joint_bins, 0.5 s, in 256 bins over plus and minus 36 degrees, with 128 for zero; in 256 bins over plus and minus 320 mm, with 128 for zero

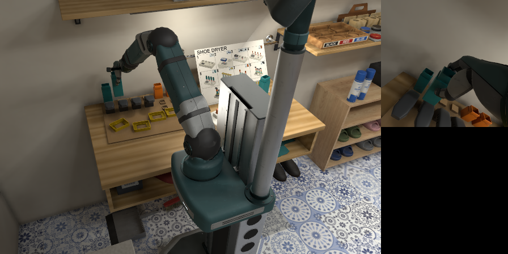R joints 80 39 88 1 16, 211 -696 993, 21 -22 -95, -5 -97 22, 31, tips 15 24 124, 23 70 125, 6 70 125. Torso joints 628. Base. Camera 373 665 1751, -30 -73 -62, -93 37 1

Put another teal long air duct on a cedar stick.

111 78 209 96 127 41 128 128 128 128 128 128 128 128 128 128 128 128 128
